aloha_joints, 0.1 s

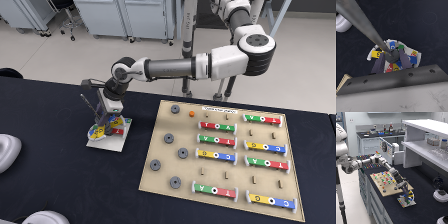R joints -16 95 95 103 113 51 -43, 736 -410 127, 38 -53 -76, -81 -59 1, 38. Torso joints 676. Base. Camera 1009 -79 668, -52 -14 -84, -17 98 -6
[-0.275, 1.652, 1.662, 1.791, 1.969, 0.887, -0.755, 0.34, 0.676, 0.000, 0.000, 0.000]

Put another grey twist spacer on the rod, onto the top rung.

[-0.273, 1.655, 1.662, 1.788, 1.960, 0.892, -0.751, 0.44, 0.676, 0.000, 0.000, 0.000]
